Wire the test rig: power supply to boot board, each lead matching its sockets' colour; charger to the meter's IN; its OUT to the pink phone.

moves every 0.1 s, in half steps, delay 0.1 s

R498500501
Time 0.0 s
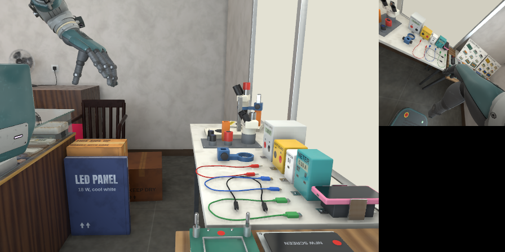C513 R434512440500600500598500481096t515488623i521606624m504606625r487607622l472604602e427450366

hold
Ri501500500r500489501l500498501
Ri502500500m501500500r500458494l502476507
Ri502500500m502500500r502437467l506446496
Rm502500500r503449447l507439468
Rr502476456l505461455
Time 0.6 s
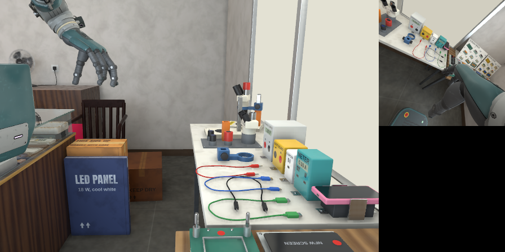C513 R434512440500600500598500481096t515488623i523605624m505606625r488551603l476563606e427450366

Rr501496479l501489465
Rl500501483
Ri501498501r500501495
R496504500t500506501i500491501m500494500r500501496l501500497
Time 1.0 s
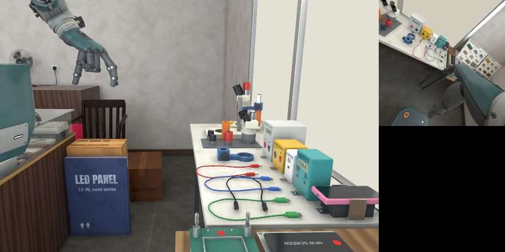C513 R434512440500600500598500481096t515488623i523606624m506606625r490539570l478539562e427450366

R496512500t500511501i500486501m500488500e492494501
R497512499t500511501i500488500m500488500e489492500
Rt500512500i500490500m500488500
Rt500513500i500489500m500488500
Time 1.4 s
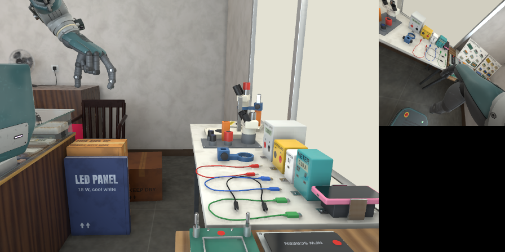C513 R434514440500600500598500481079t515499624i523591625m506594625r490540566l479539560e425449366

R498500501t500513500i500489500m500488500
Rt500513500i500489500m500488500
Rt500511500i500488500m500488500
Rt500510500i500488500m500488500
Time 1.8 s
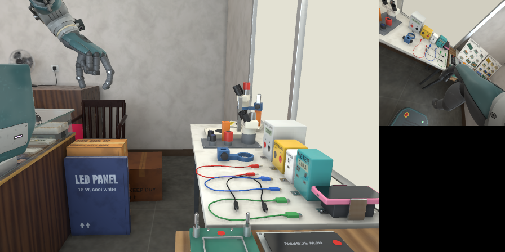C513 R434514440500600500598500481049t515515624i523577626m506579625r490540566l479539560e425449366

R496500502t500509500i500494500m500493500
Rt500504500i500496500m500495500
Rt500503500m500497500
Rt500499500m500499500
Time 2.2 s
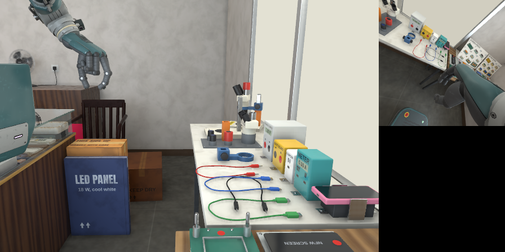C513 R434514440500600500598500481030t515524624i523568626m506570625r490540566l479539560e425449366

Rt501509498i500495498m500495498r500500498l500500499
Rt500502500i500500499m500499500r500500499
Rt500507499i500497499m500497499 B502505502
Rt501511497i499495499m500495498r500500497l500500498 B506512504
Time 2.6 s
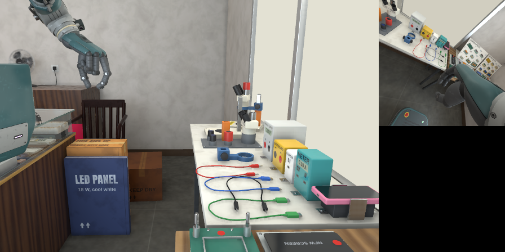C513 R434514440500600500598500481023t515528624i523565624m506566625r490540565l479539559e426449367

R499500503t500498501i500502501m500501501r500500501l500500501 B511521507
Rl500500501 B516530510
Rt499492502r500500502 B520538513
B523545516
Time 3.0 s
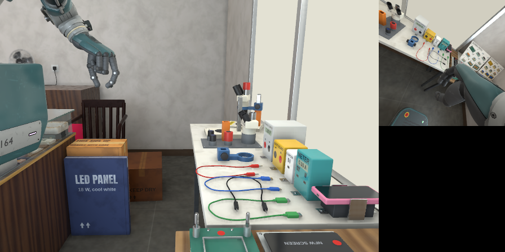C513 R442514455500600500599500484025t515527625i523567625m506567626r490540566l479539560e434449378

B525550518
B527555520
B529559520
B531562521
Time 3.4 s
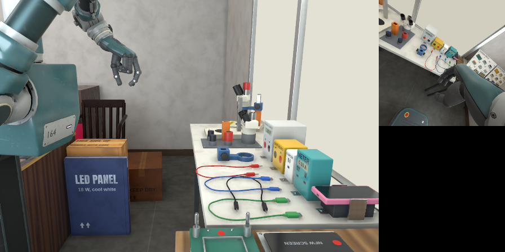C513 R452514476500600500599500489026t515526624i523567625m506567626r490540566l479539560e450449402

B532564522
B532565523
B532565523
B532563522
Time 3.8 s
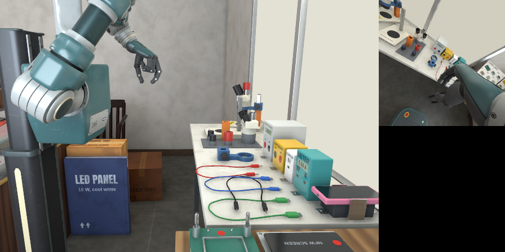C513 R465514505500600500600500496026t515526624i523567625m506567626r490540566l479539560e467449431

B530560521
B528556520
B526551518
B523546516
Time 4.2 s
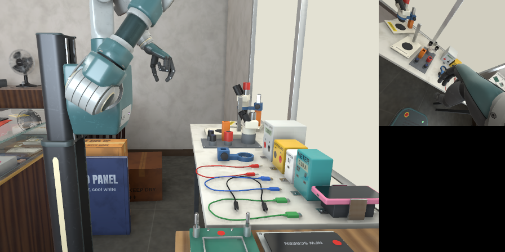C513 R474514532500600499600500502026t515526624i523567625m506567626r490540566l479539560e481449458

B520539514
B516532512
B513524509
B508516505
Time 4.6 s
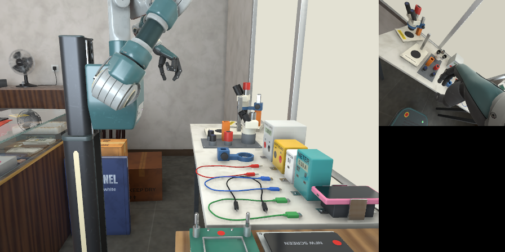C513 R479514548500600499600500505026t515526624i523567625m506567626r490540566l479539560e488449474

hold
hold
hold
hold
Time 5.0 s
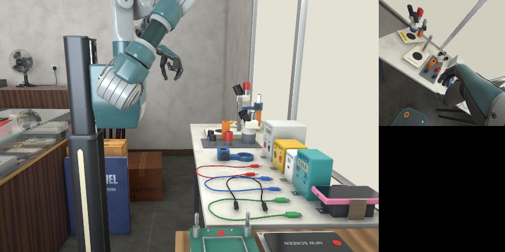C513 R479514549500600500600500505026t515526624i523567625m506567626r490540566l479539560e489449476

hold
hold
hold
hold
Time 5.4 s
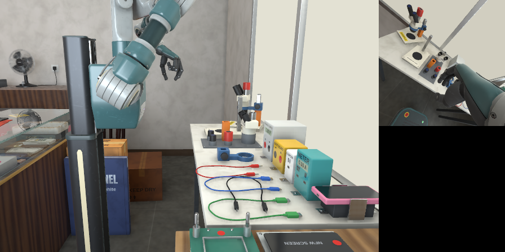C513 R479514550500600500600500505026t515526624i523567625m506567626r490540566l479539560e489449476

R510508487500508500500e493492490
R526520474500516500500e491488480
R544534457502526499500e492484471
R558546444502534499500e496486467
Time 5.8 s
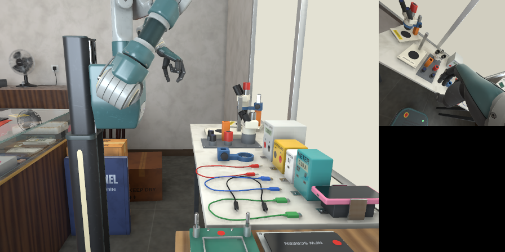C513 R484518545500600500600500495026t515526624i523567625m506567626r490540566l479539560e488447473

R568550435502540499500e506494469
R569550433500542500500e523508473
R567550434500540500500e557530475
R568550435500540500500e585554474
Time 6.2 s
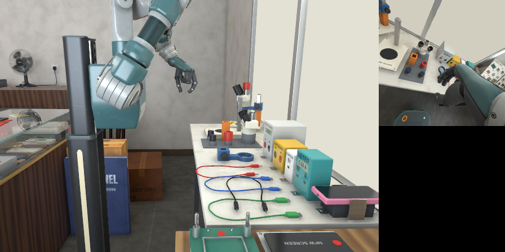C513 R499529531500600501594500467026t515526624i523567625m506567626r490540566l479539560e494449466

R569552437500540500500e594568470
R569552437499540498500e571558467
R566550436499540498500
R565548434501540497500
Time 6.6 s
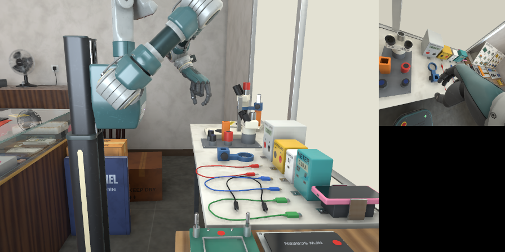C513 R513540518500600501581500441026t515526624i523567625m506567626r490540566l479539560e509460459

R566550436501540497500
R569550437499540498500
R569550437499540498500e534540463
R569550437501542497500e534544459
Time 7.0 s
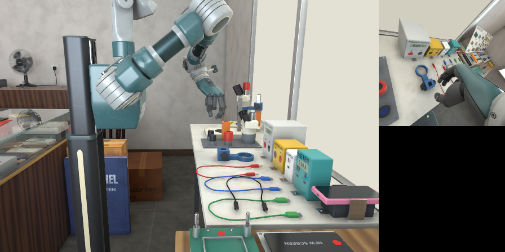C513 R528550504502600501561500420026t515526624i523567625m506567626r490540566l479539560e515467451

R568552435501542497500e530542463
R569550437499540498500
R567548438500540500500
R567550438499540498500
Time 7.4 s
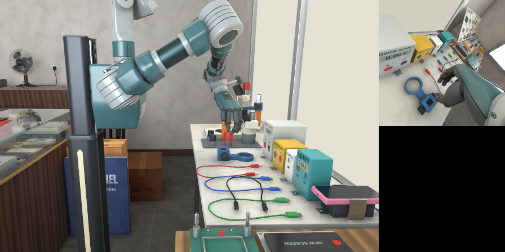C513 R542561491502600501535500406026t515526624i523567625m506567626r490540566l479539560e521475443

R567552438501538497500
R564552441501536497500
R550552454499526498500
R535550470499516498500
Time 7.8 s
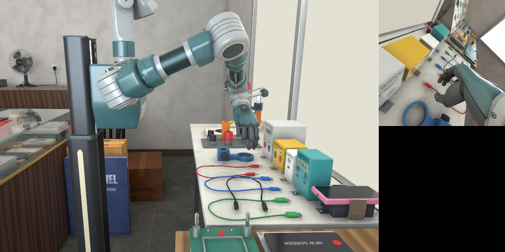C513 R555573478503600500510500401026t515526624i523567625m506567626r490540566l479539560e524484438

R519540483
R509526492
R501514497
hold
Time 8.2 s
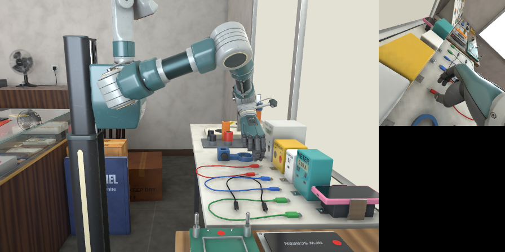C513 R558579476503600500507500400026t515526624i523567625m506567626r490540566l479539560e526489438

hold
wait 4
R495502504
R494506507
R493508510
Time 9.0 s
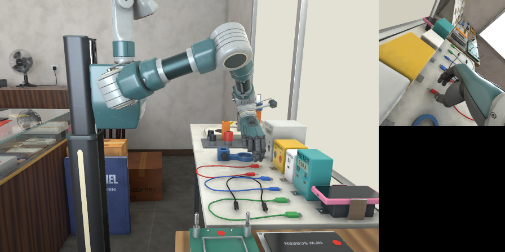C513 R557580476504600500508500400026t515526624i523567625m506567626r490540566l479539560e526489438

R496508506
R497510503e504514500
R498510501e507522495
R498510501e508526492
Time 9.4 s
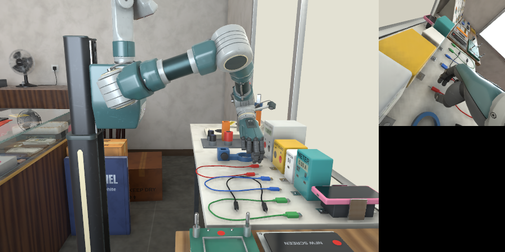C513 R557582477504600500508500400026t515526624i523567625m506567626r490540566l479539560e527491438

R498510501
R496512502
R499510503
R499510503
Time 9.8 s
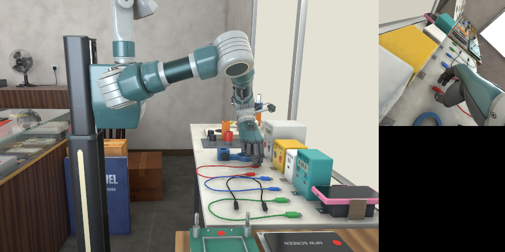C513 R557584477504600500508500400026t515526624i523567625m506567626r490540566l479539560e528494438

R498510501
R498510501
R498510501
R498510501
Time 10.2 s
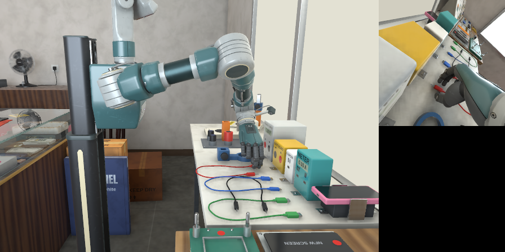C513 R557586477504600500508500400026t515526624i523567625m506567626r490540566l479539560e528495438

R498498501
hold
hold
hold
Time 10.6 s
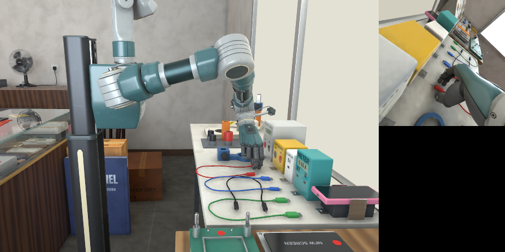C513 R557586477504600500508500400026t515526624i523567625m506567626r490540566l479539560e528495438

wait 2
R496502502
Rt500504500i500497500m500496500
R496502502t500506500i500495500m500494500
Ri500495500
Rt500505500i500495500m500494500
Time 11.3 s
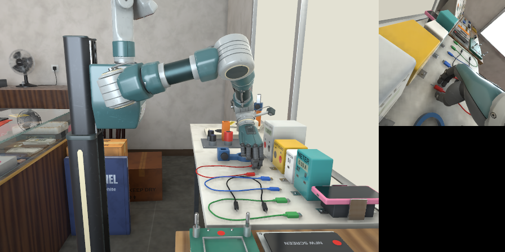C513 R557587477504600500508500400016t515531624i523563625m506562625r490540566l479539560e528495438

Rt500504500i500495500m500495500
Rt500504500i500495500m500495500
Rt500505500i500494500m500495500
Rt499500500i500494500m500499500
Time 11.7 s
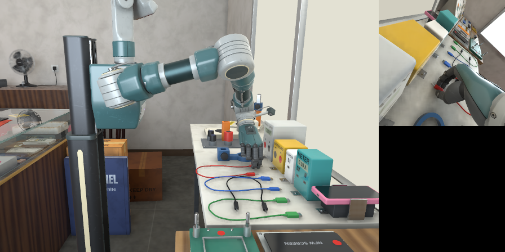C513 R557587477504600500508500400008t515534625i524558626m506557626r490540566l479539560e528495438

Rt500509497i499496498m500496498r500500499l500500499
R497504503501500502500t502519492i498492496m500492495r500500497l501500497
R497500503t503528488i498490495m499489494
R496492502t503525489i498489495r500500497
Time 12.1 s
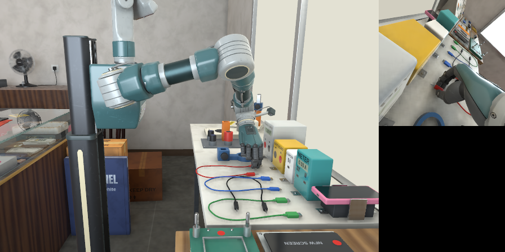C513 R557587477503600500508500400005t515536624i524557625m506557625r490540564l479539557e528496438

R494480501499500498500t503524490i498488495m499488494r500500497l501500497
R484458503500500489500
R471442504500502480500r500500497
R458448503502504469500r500500497l500500498
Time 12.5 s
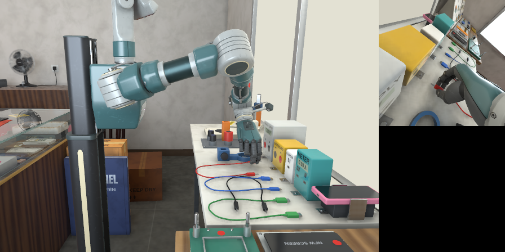C513 R554579477510600501507500400005t515537624i524557625m506557625r490540560l479539554e526490436

R451468504503504462500
R454482505501504462500
R463488505502504469500i497488495r500501498l500501499
R476492504501502478500
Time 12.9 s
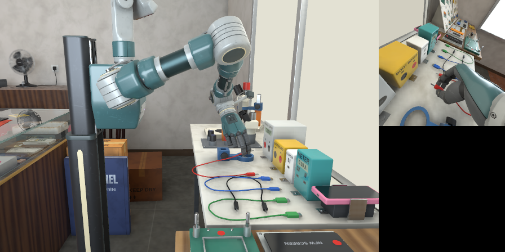C513 R546574478535594502505500400005t515537624i524557625m506557625r491540558l479539553e524484437

R484496503500502485500
R490498502r499501499l500501499
R495498502
R498498501
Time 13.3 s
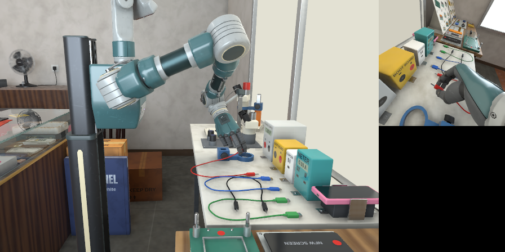C513 R545573478541591501504500400005t515537624i524557625m506557625r490541557l478541552e524484439

Rr500502499l500501499
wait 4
R499500503
hold
hold
R497498503
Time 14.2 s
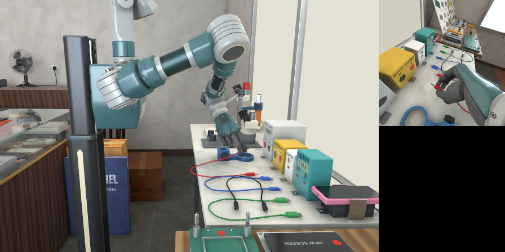C513 R545573478541591501504500400005t515537624i524557625m506557625r490543556l478542551e524484439

hold
R501498506
R512500527499500507500
R523504553499500518500
R534506577500500526500
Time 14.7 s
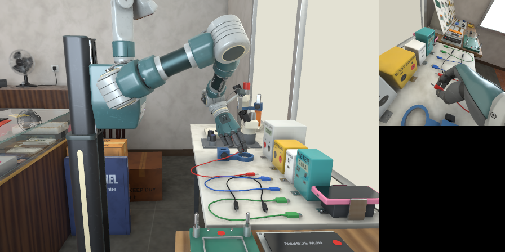C513 R547573481538593501504499400005t515537624i524557625m506557625r490543556l478542551e525485443

R539506590499500529500
R544504594498500531500
R543504593500500530500
R539504579500500526500e509554566
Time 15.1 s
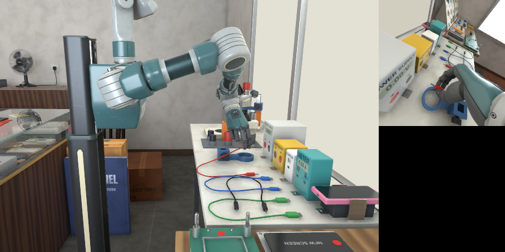C513 R555575499517599500503499400005t515537624i524557625m506557625r490543556l478542551e528493457

R533504560499500518500e508562549
R528506534500500511500e508554527
R523506514e505536511
R512502503
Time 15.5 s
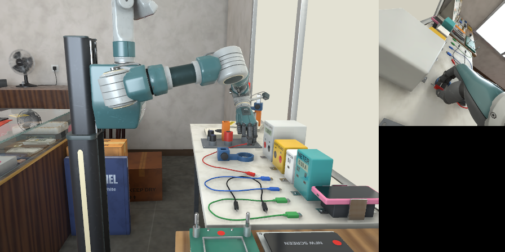C513 R562577510504600500503499400005t515537624i524557625m506557625r490543556l478542551e530503464

R503500501t504524490
hold
hold
hold
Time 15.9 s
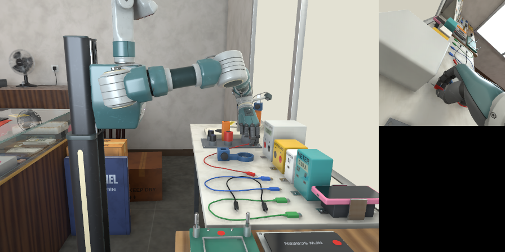C513 R562577510505600500503500400005t516537624i524557625m506557625r490543556l478542551e530504465

hold
R508500499
R517500499e503520503
R518500501e503524503
R513500501500502500500e503524503
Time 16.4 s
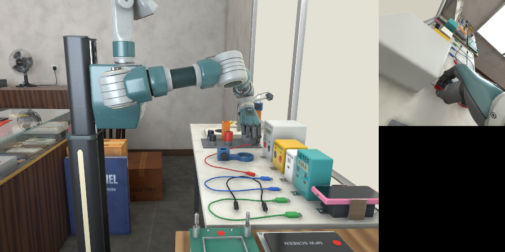C513 R565577510505600500503500400005t516537624i524557625m506557625r490543556l478542551e530506465

R509498500e503520501
R507500501e501514502
R506500499e501512502
R504500500e502514504
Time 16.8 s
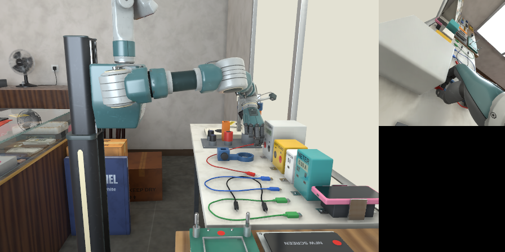C513 R567577510505600500502500400005t516537624i524557625m506557625r490543556l478542551e530509465

R504498500e503520501
R505498502e501516502
Re501512502
hold
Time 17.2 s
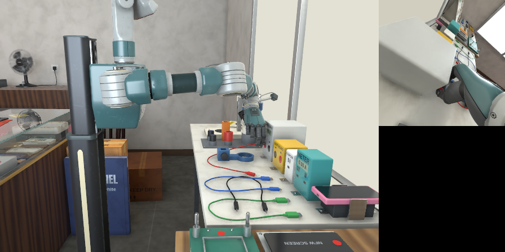C513 R568577510504600500502500400005t515536624i524557625m506557625r490543556l478542551e531512465

hold
hold
R505498502t505529487i497485494m499486494
R508498503500500496500t507541476i495478489m498480489l500500501e500508504
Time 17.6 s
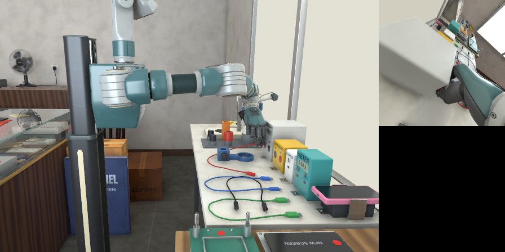C513 R568577510504600500502500400005t515537624i524557625m506557625r490543556l478542551e531512465

R511500504499500494500t508543474i495477488m498479488e499514503
R510500502501500493500i494476488m498478487e502512504
R512498503501498493500l501500500e501506502
R515498504500498491500
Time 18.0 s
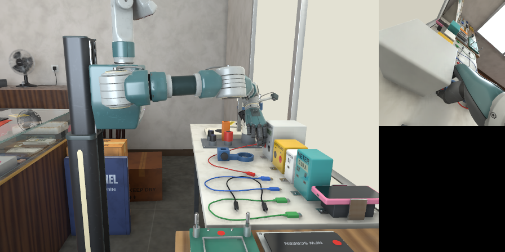C513 R570577510507600500502500400004t515537624i525557625m507556625r490543556l478542551e531515464

R518498505
R520498506t507543473i494477489
R518498507
R520498506500500496500
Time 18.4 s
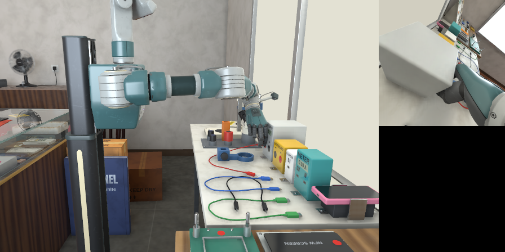C513 R571577511509600499503499400004t514538623i524557625m506557625r490543556l478542551e530515466

hold
hold
R506498504502500499500t506534483i497481492m499482491
R496498502502500504500t502512496i499493498m500494497
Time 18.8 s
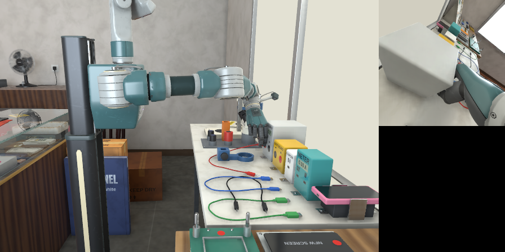C513 R571577511510600499502499400004t513538623i523557626m506557625r490543556l478542551e530515466

R496498502t499500500i500501500m499500500
R497498503t499499500m497501500
Rt499499500i500502500m499501500
Rt500498499i500502499m499501499
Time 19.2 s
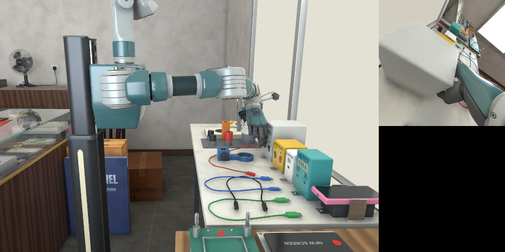C513 R571577511508600500502499400009t513536624i523560626m506560626r490543556l478542551e531515465

Rt500494499i500505499m500505499r500499501l500499501
Rt501489500i500509499m500509499r500497503l500500503
Rt502488501i500509500m500509500r500498506l500499504
Rt502491501m500503500r500499504
